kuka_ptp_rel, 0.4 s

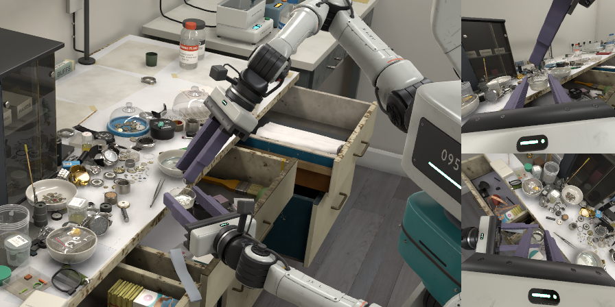R joints -19 113 25 126 -98 57 53, 487 -337 125, 57 -1 -82, 0 -100 1, 31. L joints 43 -12 -55 60 -72 26 -78, 494 -332 67, 18 -98 0, -98 -18 0, 53. Torso joints 262. Camera 967 892 850, -37 -81 -46, -92 38 8

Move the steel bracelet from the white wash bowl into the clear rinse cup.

R: PTP_REL {A1 -5.28, A2 1.02, A3 -1.01, A4 -0.61, A5 -4.94, A6 -4.87, A7 2.60}
R: GRIP(26.3)
L: GRIP(48.8)
